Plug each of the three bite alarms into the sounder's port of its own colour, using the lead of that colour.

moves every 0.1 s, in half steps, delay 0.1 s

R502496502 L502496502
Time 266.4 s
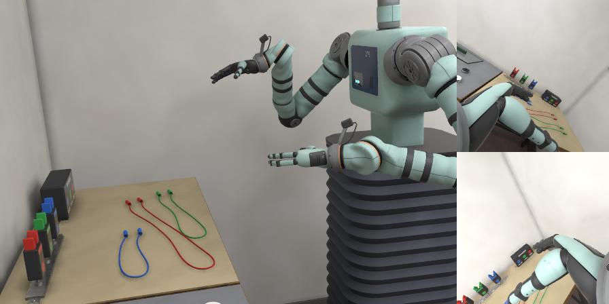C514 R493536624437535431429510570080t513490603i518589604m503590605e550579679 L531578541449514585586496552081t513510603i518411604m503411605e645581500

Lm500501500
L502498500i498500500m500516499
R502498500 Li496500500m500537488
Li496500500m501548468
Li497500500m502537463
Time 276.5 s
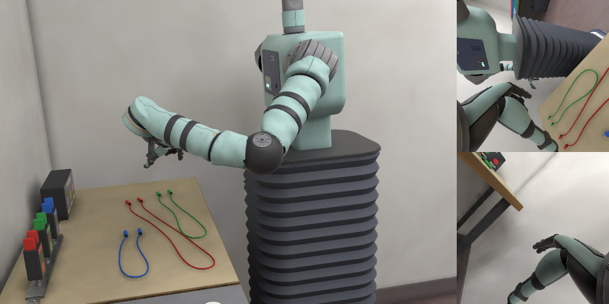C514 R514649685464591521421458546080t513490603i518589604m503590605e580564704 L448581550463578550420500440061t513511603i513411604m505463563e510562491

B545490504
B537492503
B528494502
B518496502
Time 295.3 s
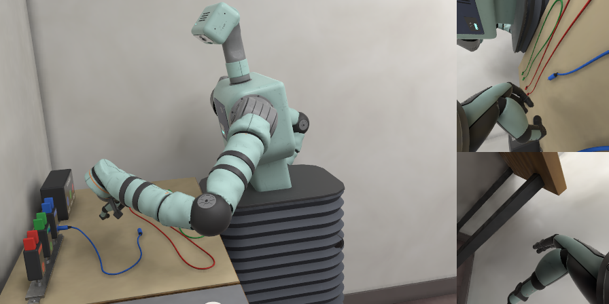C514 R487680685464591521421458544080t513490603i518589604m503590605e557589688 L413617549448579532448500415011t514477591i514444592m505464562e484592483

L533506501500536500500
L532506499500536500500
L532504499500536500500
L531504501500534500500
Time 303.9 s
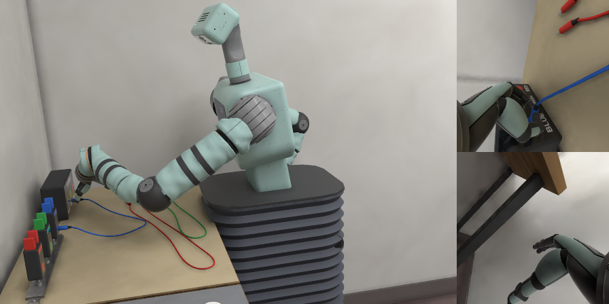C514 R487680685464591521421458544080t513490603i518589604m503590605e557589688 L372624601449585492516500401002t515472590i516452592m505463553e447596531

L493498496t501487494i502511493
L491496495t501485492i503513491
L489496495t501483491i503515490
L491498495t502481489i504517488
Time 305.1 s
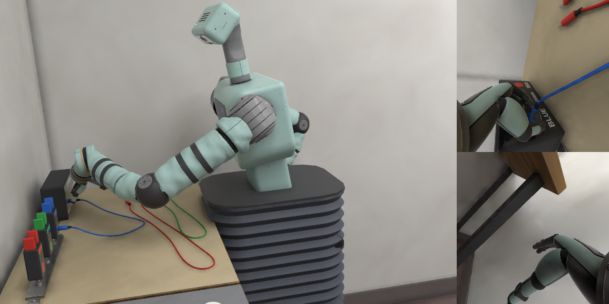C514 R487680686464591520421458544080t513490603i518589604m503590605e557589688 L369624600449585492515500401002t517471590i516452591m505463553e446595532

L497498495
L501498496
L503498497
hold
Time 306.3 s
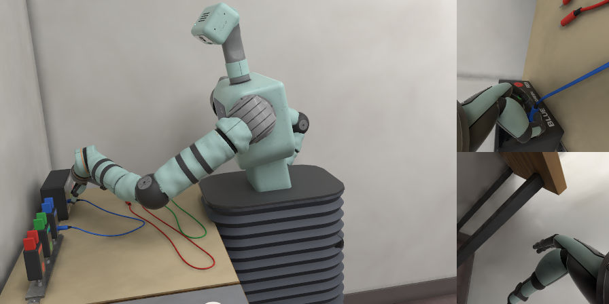C514 R487680685464591521421458544080t513490603i518589604m503590605e557589688 L369624600449585492516500401005t516474591i515449592m505463553e446595532

Lt499504500i499493500m500501505
Lt498503500i499495500m500501506
Lm500501506
Lt499500500m500500505
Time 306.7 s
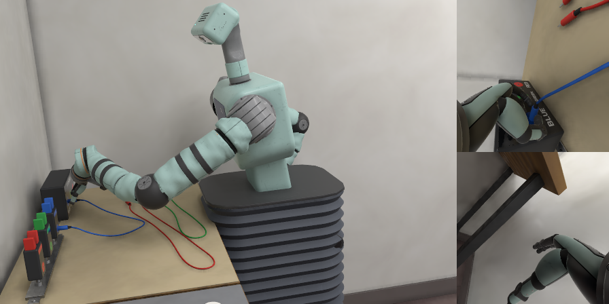C514 R487680685464591521421458544080t513490603i518589604m503590605e557589688 L369624600449585492516500401012t515478591i514443592m505464559e446595532

hold
hold
hold
L504494499m500500501
L516478501
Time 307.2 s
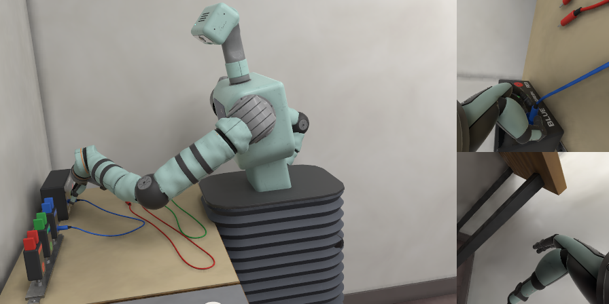C514 R487680685464591521421458544080t513490603i518589604m503590605e557589688 L369624600449585492516500401012t515478591i514443592m505464562e446595532

L530462505
L553454509500502500500
L571454513500508500500
L569470512501520502500
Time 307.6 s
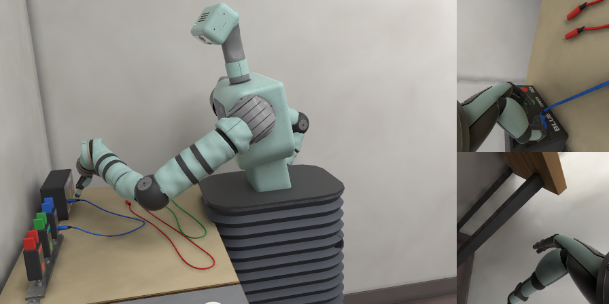C514 R487680685464591521421458544080t513490603i518589604m503590605e557589688 L376618601448585492515500401012t515478591i514443592m505464562e447595528

L559488511501532502500
L548500508501538502500
L538504505503538505500
L534506504503538503500e514510487
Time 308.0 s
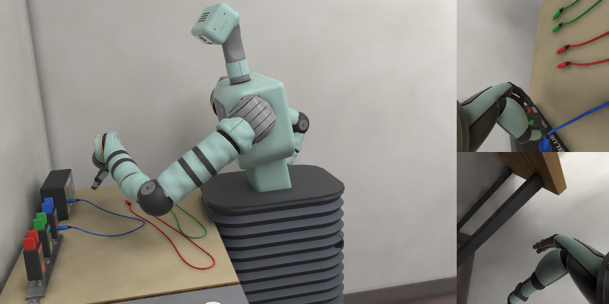C514 R487680685464591521421458544080t513490603i518589604m503590605e557589688 L389614604446584504494501400012t515478591i514443592m505464562e450596523

L534506504501538502500
L534506506503536505500
L534508506503536505500
L532508505501536502500
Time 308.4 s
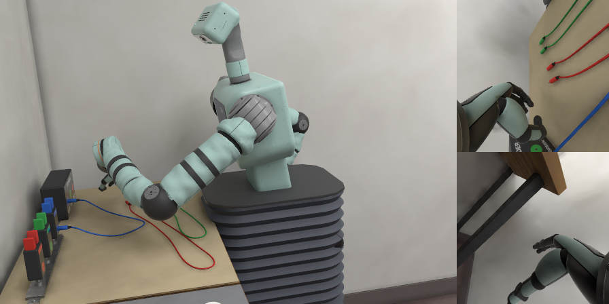C514 R487680685464591521421458544080t513490603i518589604m503590605e557589688 L396616605446582521466502406012t515478591i514443592m505464562e452598520

L532508505501536502500
L532506505503538505500
L532506505503538505500
L532508505501536502500
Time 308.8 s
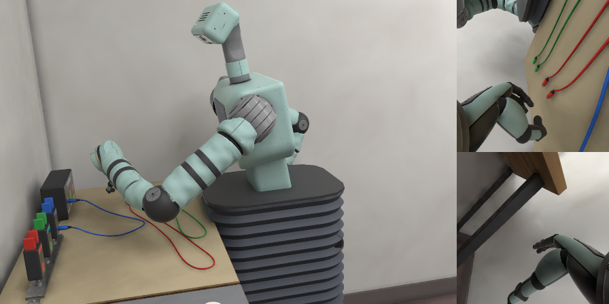C514 R487680685464591521421458544080t513490603i518589604m503590605e557589688 L403618607452579537441502419012t515478591i514443592m505464562e453599519

L531508507501536502500
L529506507501532502500
L526504505501528502500
L520504502501524502500
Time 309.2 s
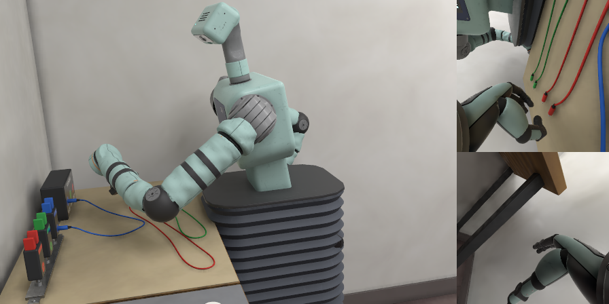C514 R487680685464591521421458544080t513490603i518589604m503590605e557589688 L410620609461578550422501438012t515478591i514443592m505464562e453599521

L514502502501516502500
L508500500499508502500
hold
hold
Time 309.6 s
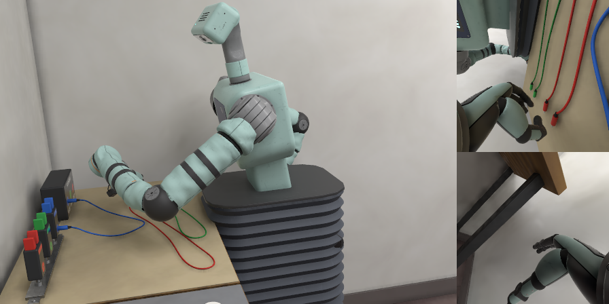C514 R487680685464591521421458544080t513490603i518589604m503590605e557589688 L413622610467577555414500448012t515478591i514443592m505464562e452599522

L495510511
L489524522
L485534529
L482538532
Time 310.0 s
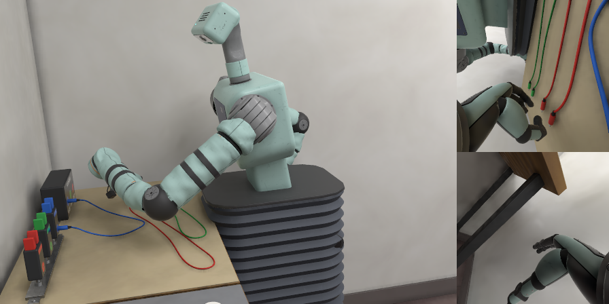C514 R487680685464591521421458544080t513490603i518589604m503590605e557589688 L412625612467577555414500449012t515478591i514443592m505464562e452600525

L486536525500500500500
L494528515t500497500i500503500
L498522508t500495500i500505500
L499518504
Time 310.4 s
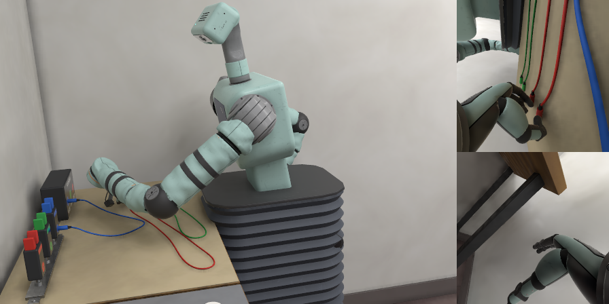C514 R487680685464591520421458544080t513490603i518589604m503590605e557589688 L408633618468577555414501449011t515477591i514444592m505464562e452602532

Li501505500
Li501505500
L500502500i501505500
Lt501498500i501505500
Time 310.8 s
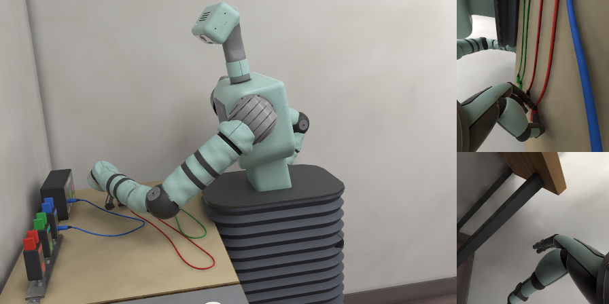C514 R487680685464591521421458544080t513490603i518589604m503590605e557589688 L408635618468577555414500449005t514473591i515448592m506464562e452602534

L499502498t500497500i500505500
Lt500496500i500505500
Lt500501499i500502499
Lt501498498i501505498m500500499
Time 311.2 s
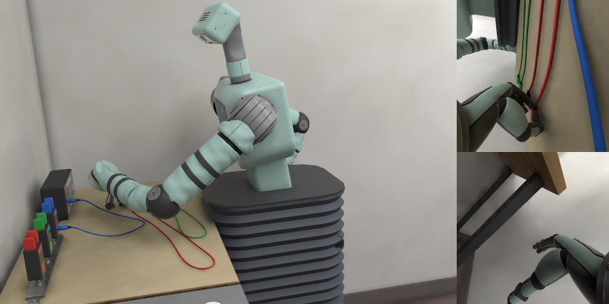C514 R487680685464591521421458544080t513490603i518589604m503590605e557589688 L409635618467577555414500449002t514472591i515450592m506464562e452602534

Lt502494496i502508495m500500497
L499492498t501490495i502511494
L497482495i502510495m500500497
L498470485502496501500t501492497i502508496m500500497
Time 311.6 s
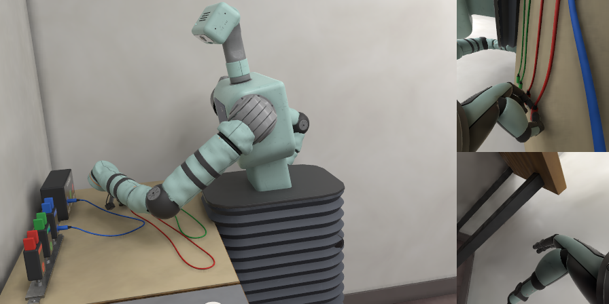C514 R487680686464591520421458544080t513490603i518589604m503590605e557589688 L408635618467577555414500449002t515471590i515451591m506464560e452602533

L500464471500492500500t500496498i501506498
L501464446500486500500i500504498m500500497
L497466424501478498500
L494466413501476498500t501495498i501505497m500500497
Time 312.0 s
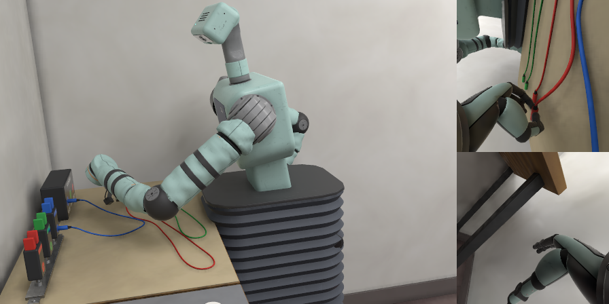C514 R487680686464591520421458544080t513490603i518589604m503590605e557589688 L407628611464577553418500443002t514472590i516451592m506464557e453601526

L495466409501476498500t501494498i501506497
L496466407499474498500t501493497i501507496m500500498
L494468407499474498500t501492496i501508495m500499498
L494472407501472498500t501491496i502509495
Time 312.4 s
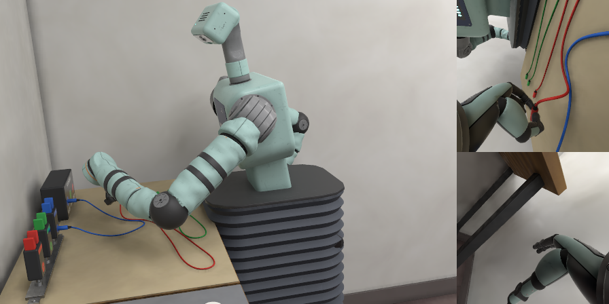C514 R487680685464591521421458544080t513490603i518589604m503590605e557589688 L406621591455578544431501428002t514472590i515451592m506464554e459599508

L494478407499472498500e546492443
L495484405499474498500t501490496i502510495
L495488405499472498500
L493490404498472499500
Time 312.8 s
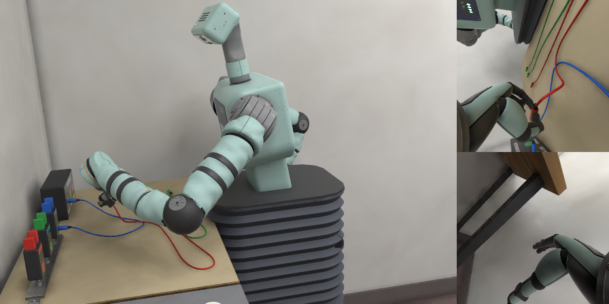C514 R487680685464591521421458544080t513490603i518589604m503590605e557589688 L404616569448578534448502415002t514471590i516451592m506463553e469596495

L493490404498472499500
L495490405499472498500t502491496i502509495
L495490405499472498500t501494497i501506496
L493488404500472500500t501493497i501507496
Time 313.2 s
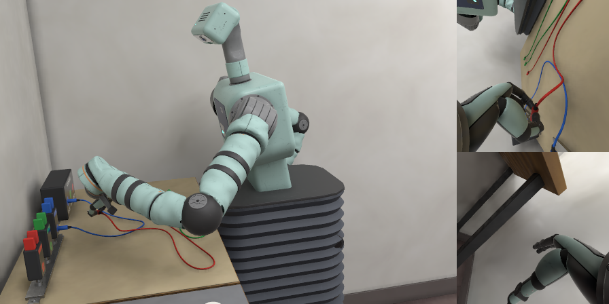C514 R487680685464591521421458544080t513490603i518589604m503590605e557589688 L402615547443579521467501405002t514471591i516451592m506463553e480592485

L493488404498472499500t501492496i500508495
L493490404498472499500t501493497i501507496
L493490404498470499500t501492496i501508495
L492490406499470498500t501493497i502507496
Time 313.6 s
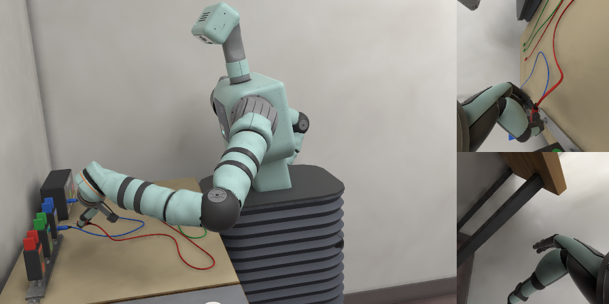C514 R487680685464591521421458544080t513490603i518589604m503590605e557589688 L400613525440580508489501401002t515471591i515451592m506463553e489588479

L494490408499472498500t501492496i502508495
L495490417498476499500t501491496i502509495
L494490429498478499500t501490495i501510494
L495492444498482499500t501492496i501509495
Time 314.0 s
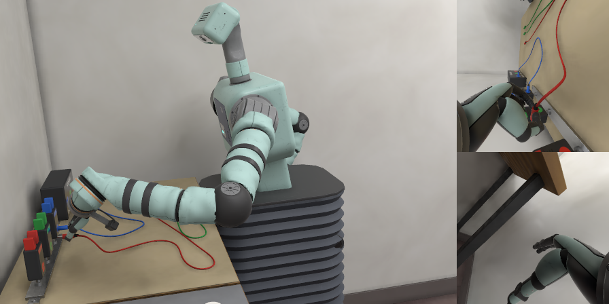C514 R487680685464591521421458544080t513490603i518589604m503590605e557589688 L398612504441581495509501400002t515471591i516452592m506463553e495584475

L497494460498488499500i501508496
L500494479498494499500t500496498i501505498
hold
hold
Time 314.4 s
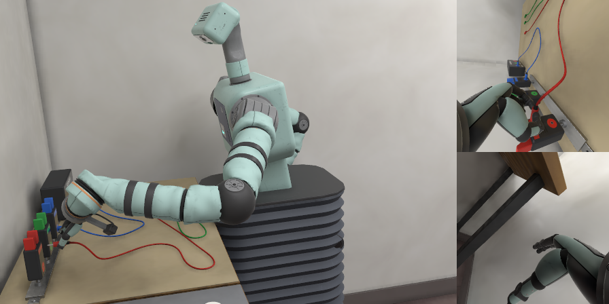C514 R487680685464591521421458544080t513490603i518589604m503590605e557589688 L398611494443581489519500402002t515471591i516451592m506463553e496582474

Li501505497
hold
hold
L501496504
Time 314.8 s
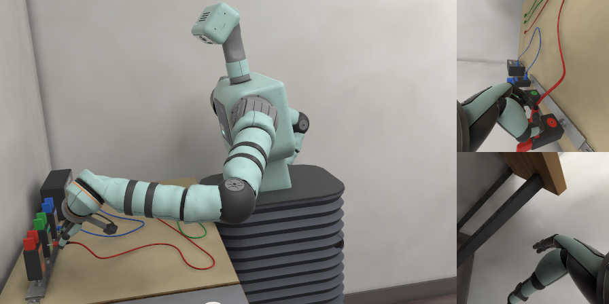C514 R487680685464591521421458544080t513490603i518589604m503590605e557589688 L398611494443581489519500402002t515472591i516452592m506463553e496582474

hold
hold
hold
L499516504
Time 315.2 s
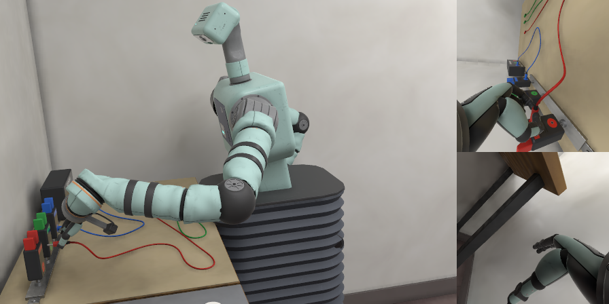C514 R487680685464591521421458544080t513490603i518589604m503590605e557589688 L398611494443581489519500402002t515472591i516452592m506463553e496582474

L497538503
L496548501
L496550501
L491534502
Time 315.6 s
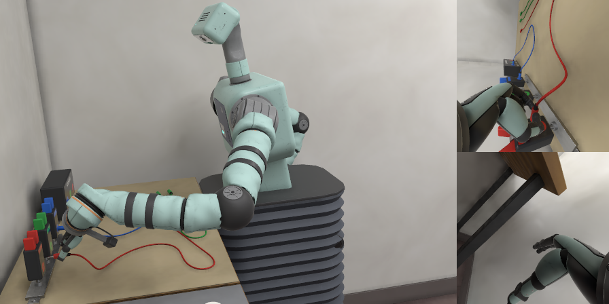C514 R487680685464591521421458544080t513490603i518589604m503590605e557589688 L396620494443581489519500402002t515472591i516452592m506463553e496586476

L488512499
L492500500
L494496500
L494496500500500500500
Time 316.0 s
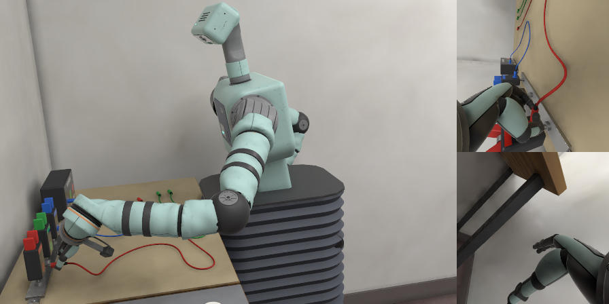C514 R487680685464591521421458544080t513490603i518589604m503590605e557589688 L394624494443581489519500402002t515472591i516452592m506463553e493589478

L494496500
L496496501
hold
hold
Lt501494497i501505497
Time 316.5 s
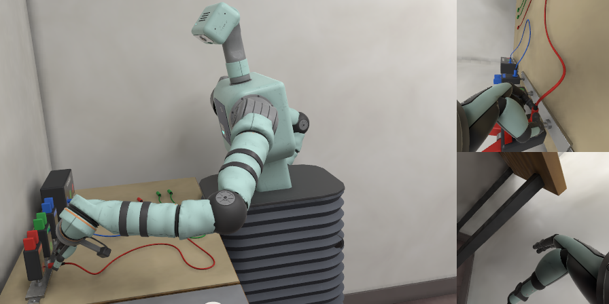C514 R487680685464591521421458544080t513490603i518589604m503590605e557589688 L393624494443581489519500402002t515472591i516452592m506463553e492589479

L500498500t501491496i501508495
L496498499t501489495i501509494
L494496500i502510495
L492496500t501487493i502512493
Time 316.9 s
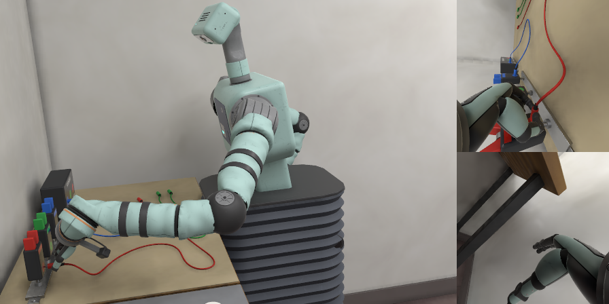C514 R487680685464591521421458544080t513490603i518589604m503590605e557589688 L392624494443581489519500402002t515472590i515452591m506463553e491589479

L490496497t501485492i503514492
L490498497t501483491i501515490
L490498499t502481489i501517488
L488496497t503480488i504519486
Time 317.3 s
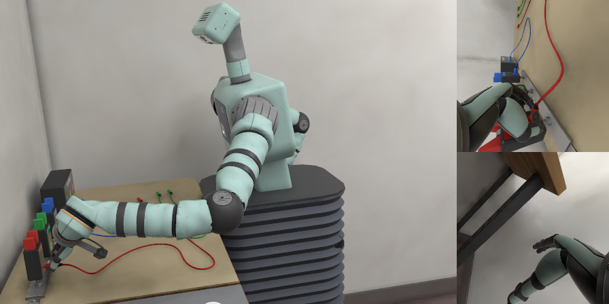C514 R487680685464591521421458544080t513490603i518589604m503590605e557589688 L391624493443581489519500402002t515471590i516452592m506463553e490589479

L488498497t503479487i505520485
L487498494
L485498494t501479486
L485498494
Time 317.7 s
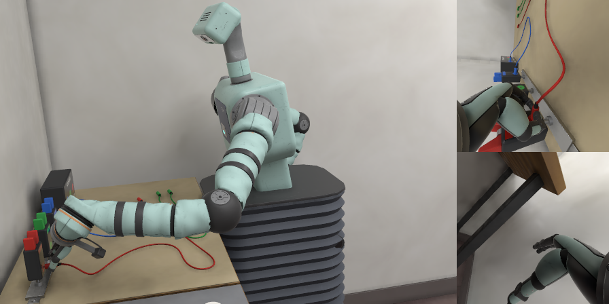C514 R487680685463591521421458544080t513490603i518589604m503590605e557589688 L390624493443581489518500402002t518471590i515452592m506463553e489589480

L487498494
L497498497
L504498499
hold
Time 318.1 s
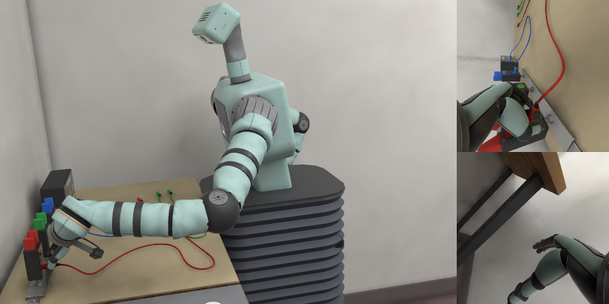C514 R487680685464591521421458544080t513490603i518589604m503590605e557589688 L389624493443581489519500402001t518471591i515452592m506463553e488589480

hold
hold
Lt500489494i502511493
Lt501500500i500501500
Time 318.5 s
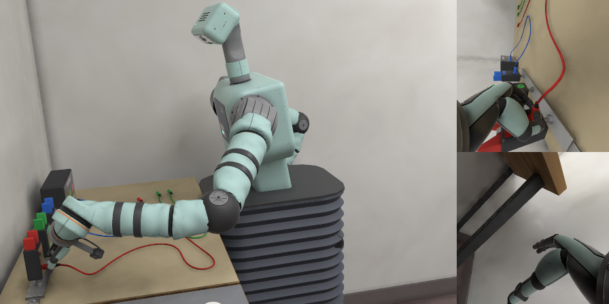C514 R487680685464591521421458544080t513490603i518589604m503590605e557589688 L389624493443581489519500402001t517471591i515451592m506463553e488589480

Lt500501500i499499500
L502496501t500502500i498498500
Lt500503500i499498500
Lt500503500i500497500
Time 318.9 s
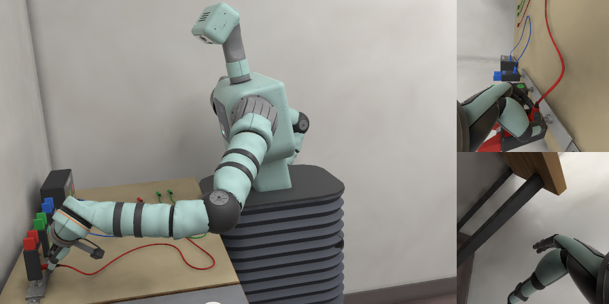C514 R487680685464591521421458544080t513490603i518589604m503590605e557589688 L390624493443581489519500402004t517472591i515450593m506463553e489589480

Lt499506500i499493499m500501503
Lt498504500m500501506
Li500496499m500501507
Lt498501500
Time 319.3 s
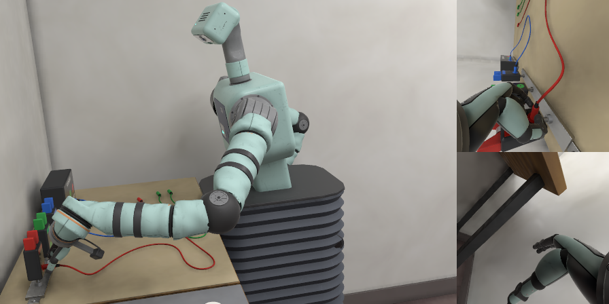C514 R487680685464591521421458544080t513490603i518589604m503590605e557589688 L390624493443581489519500402011t516477591i514443592m506464557e488589480

Li500501500m500500504
Lt499500500
hold
hold
L510486503
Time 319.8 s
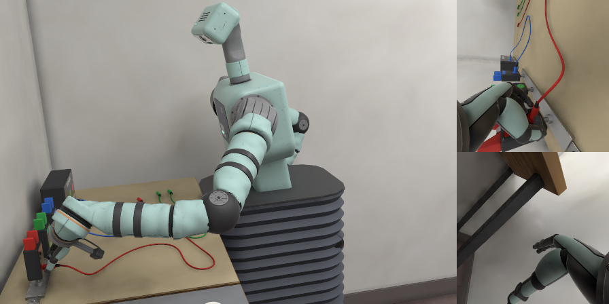C514 R487680685464591521421458544080t513490603i518589604m503590605e557589688 L390624493443581489519500402011t515478591i514444592m506464562e488589480

L521470506
L542456512500502500500
L565448521
L567456543500510500500
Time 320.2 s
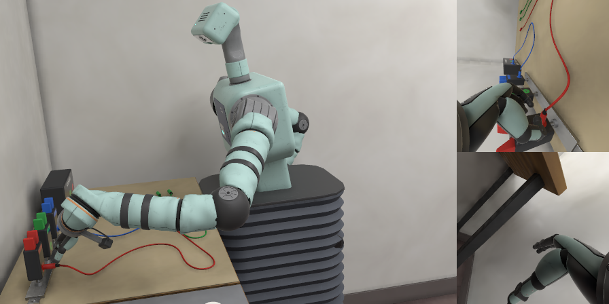C514 R487680685464591521421458544080t513490603i518589604m503590605e557589688 L396617494443581489519500402011t514478591i514444592m506464562e493586477

L549476573502520501500
L533492595502528501500
L522500602502530501500
L515504606502532501500
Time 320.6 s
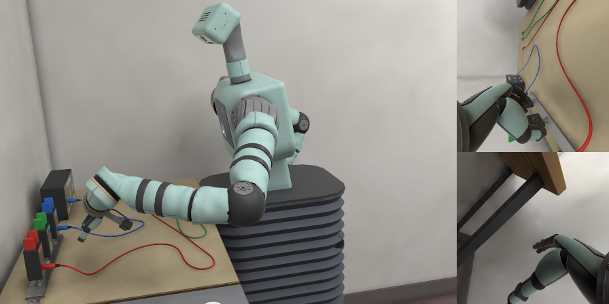C514 R487680685464591521421458544080t513490603i518589604m503590605e557589688 L406613511441581498503500400011t514478591i514444592m506464562e501584474

L515506606501532502500
L517504605501532502500
L517504605502532501500
L515506606502532501500
